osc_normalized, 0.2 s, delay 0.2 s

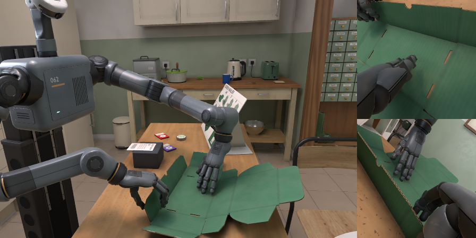R 503 -133 47, 22 13 -97, 83 49 25, 45, tips 17 16 124, 26 78 125, 6 78 125, -15 78 121. L 657 121 34, 18 35 -92, 37 84 40, 28, tips 58 -103 74, 33 -143 96, 6 -153 101, -22 -141 101. Base. Camera 829 -734 522, -34 89 -30, 94 35 -3

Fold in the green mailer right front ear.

[0.117, 0.045, 0.045, -0.025, 0.032, 0.145, 0.06, 0.000, 0.000, 0.000, 0.000, 0.000, 0.000, 0.000, 0.000, 0.000, 0.000, 0.000, 0.000, 0.000, 0.000, 0.000, 0.000, 0.000, 0.000, 0.71, 0.000, 0.000, 0.000, 0.000, 0.000, 0.000, 0.000, 0.006, -0.001, 0.000, 0.000, 0.000, 0.000, 0.000, 0.000]
